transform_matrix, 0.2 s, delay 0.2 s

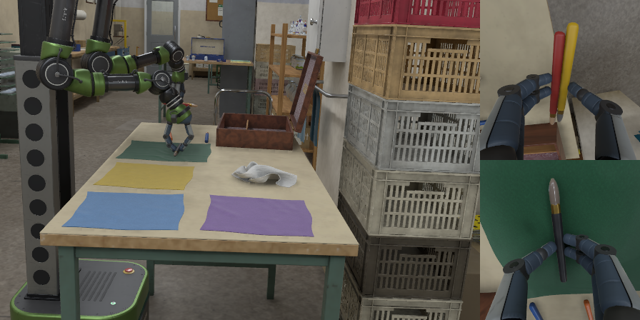R 381 -100 868, -1 0 -100, -100 1 1, 10, tips 0 -14 145, 12 13 146, -12 13 146. L 312 443 952, 0 0 -100, 26 97 0, 23, tips 0 20 145, 12 -20 146, -12 -20 146. Base. Camera 602 -1899 1286, 0 97 -25, 100 1 5
right matrix: -0.008 -1.000 -0.005 0.381 -1.000 0.008 -0.004 -0.100 0.004 0.005 -1.000 0.868; gripper: 0.010; thumb: 0.000 -0.014 0.145; index: 0.012 0.013 0.146; middle: -0.012 0.013 0.146
left matrix: -0.965 0.261 -0.001 0.312 0.261 0.965 0.003 0.443 0.002 0.002 -1.000 0.952; gripper: 0.023; thumb: 0.000 0.020 0.145; index: 0.012 -0.020 0.146; middle: -0.012 -0.020 0.146
base: 0.000 0.000 0.000

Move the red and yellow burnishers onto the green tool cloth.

right matrix: -0.008 -1.000 -0.006 0.381 -1.000 0.008 -0.005 -0.100 0.005 0.006 -1.000 0.867; gripper: 0.013; thumb: 0.000 -0.016 0.145; index: 0.012 0.015 0.146; middle: -0.012 0.015 0.146
left matrix: -0.965 0.261 -0.001 0.313 0.261 0.965 0.003 0.443 0.002 0.002 -1.000 0.952; gripper: 0.008; thumb: 0.000 0.011 0.142; index: 0.012 -0.013 0.144; middle: -0.012 -0.012 0.145
